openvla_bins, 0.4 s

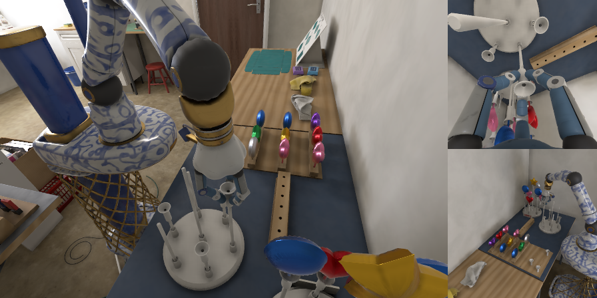R 8 91 443, 15 76 64, 95 -29 12, 10, tips 0 -12 147, 12 6 148, -11 6 147. Base. Camera 600, -7 -76 -64

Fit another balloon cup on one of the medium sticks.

129 140 138 128 129 127 0 128 128 128 128 128 128 128 128 128 128 128 128
